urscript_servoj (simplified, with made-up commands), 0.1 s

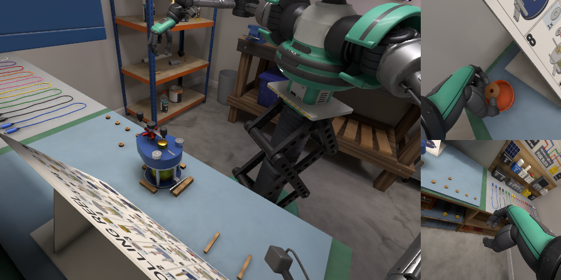R joints 93 93 -89 112 86 -52 7, 469 -392 242, 2 0 -100, 97 25 2, 30, tips 14 25 125, 24 69 126, 6 69 125, -10 40 66, -21 39 60. L joints 70 69 -86 54 102 -33 -4, 550 588 72, 2 -9 -100, -97 -26 1, 20, tips 17 -22 107, 17 -71 108, 6 -43 69, -10 -41 62, -22 -40 56. Torso joints 293. Base. Camera 645 573 525, -35 -72 -60, -93 35 12
right: servoj([1.6303, 1.6175, -1.5536, 1.9575, 1.4963, -0.9052, 0.1137])
right: rq_move(176)
right: set_thumb([0.014, 0.025, 0.125])
right: set_index([0.024, 0.069, 0.126])
right: set_middle([0.006, 0.069, 0.125])
right: set_ring([-0.010, 0.040, 0.066])
right: set_little([-0.021, 0.039, 0.060])
left: servoj([1.2133, 1.1997, -1.4996, 0.9490, 1.7815, -0.5727, -0.0746])
left: rq_move(201)
left: set_thumb([0.017, -0.022, 0.107])
left: set_index([0.017, -0.071, 0.108])
left: set_middle([0.006, -0.043, 0.069])
left: set_ring([-0.010, -0.041, 0.062])
left: set_little([-0.022, -0.040, 0.056])
set_torso([0.293])
set_base([0.000, 0.000, 0.0000])

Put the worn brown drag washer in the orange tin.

right: rq_move(177)
right: set_thumb([0.014, 0.025, 0.124])
right: set_middle([0.006, 0.070, 0.126])
right: set_ring([-0.010, 0.041, 0.066])
left: servoj([1.1980, 1.1886, -1.4950, 0.9332, 1.7932, -0.5617, -0.0880])
left: rq_move(210)
left: set_thumb([0.016, -0.024, 0.106])
left: set_index([0.017, -0.069, 0.108])
left: set_middle([0.006, -0.043, 0.070])
left: set_little([-0.021, -0.040, 0.056])
set_base([0.000, 0.000, 0.0001])
